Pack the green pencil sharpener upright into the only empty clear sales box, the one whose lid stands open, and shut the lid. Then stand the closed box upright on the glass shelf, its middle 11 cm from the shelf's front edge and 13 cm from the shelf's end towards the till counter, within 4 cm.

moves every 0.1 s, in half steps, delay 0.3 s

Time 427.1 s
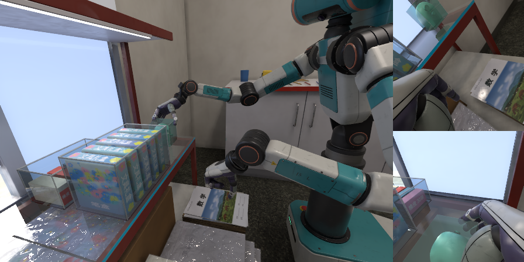C520 R457562445491574433402506520092t516490621i521599621m504595623r487595620l472592603e565539490 L514596370500600500575500434034t515489622i515416623m506464587r491468579l482467570e603561316

hold
hold
hold
R502500500t498510501i499492502m500493500r501496501
Rt500499500i500501500m500499500r500499500
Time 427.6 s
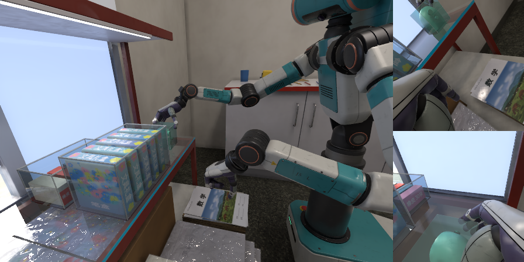C520 R457565444491574433402506520092t516490621i521599620m504595623r488595620l472592603e566540489 L514596370500600500575500434034t515489622i515416623m506464587r491468579l482467570e603561316

Rm500501500r500501500
Rt500499499l500501500
Rt500500499i500499500m500501500r500501500l500502499
Rt499499499m500501500r500501500
Rt501495498i500505498m500505500r500505500l500504498
Rt503490495i500510494m500512498r500513497l500507496
Rt498486494i500511492m500514495r500515495l500513492
Rt497490496i500511493m500515493r500516492l500515490
Ri500506496m500511494
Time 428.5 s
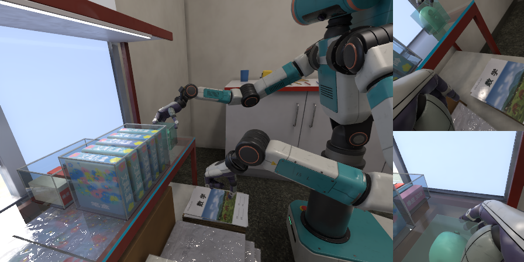C520 R457565444491574433402506520093t517485619i521604619m504599623r487600620l472595602e566540489 L514596370500600500575500434034t515489622i515416623m506464587r491468579l482467570e603561316

Rt499499499l500507495
R501492506t500501500l499503497
R503482516
R505468528t501501501
R506458536t501502501
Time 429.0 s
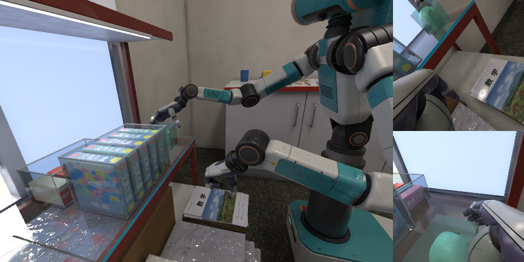C520 R457565445491574433402506520093t515474614i521616611m504617616r487618612l472612591e566540489 L514596370500600500575500434034t515489622i515416623m506464587r491468579l482467570e603561316

R512452539
R523450541
R544452531
R567462513
R585472500e551528550
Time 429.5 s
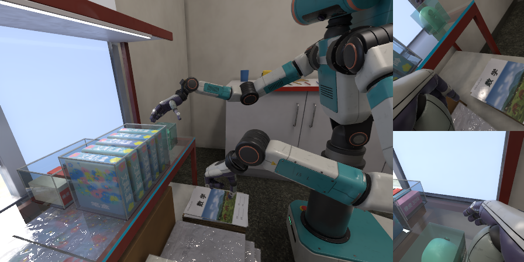C520 R460555453491574433402506521093t515476616i521616611m504618615r487618611l471613590e567538497 L514596370500600500575500434034t515489622i515416623m506464587r491468579l482467570e603561316

R592474495
R590478495
R584480494
R570484495
R550488496
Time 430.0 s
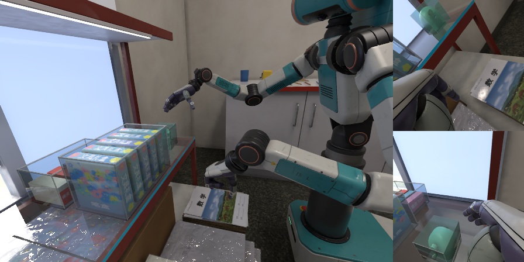C520 R480546456490574434402506521093t515477616i521616611m504618615r487618611l471613590e581545510 L514596370500600500575500434034t515489622i515416623m506464587r491468579l482467570e603561316

R528492497
R512496498
hold
hold
hold
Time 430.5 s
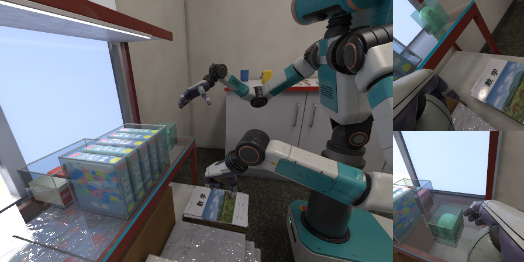C520 R494542455490574433402506521093t515477616i521616611m504618615r487618611l471613590e587548514 L514596370500600500575500434034t515489622i515416623m506464587r491468579l482467570e603561316

hold
hold
hold
hold
hold
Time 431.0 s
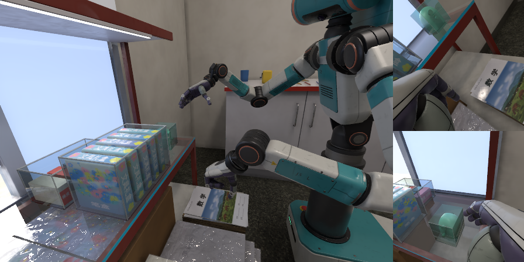C520 R494542455491574433402506520093t515477616i521616611m504618615r487618611l471613590e587548514 L514596370500600500575500434034t515489622i515416623m506464587r491468579l482467570e603561316

hold
hold
hold
hold
hold
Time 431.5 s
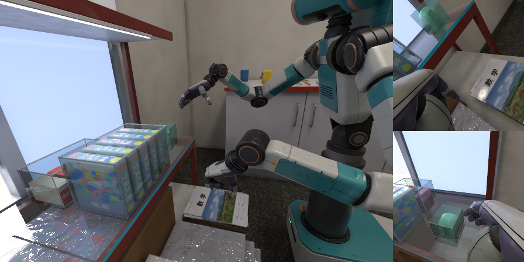C520 R494542455491574433402506520093t515477616i521616611m504618615r487618611l471613590e587548514 L515596370500600500575500434034t515489622i515416623m506464587r491468579l482467570e603561316

done
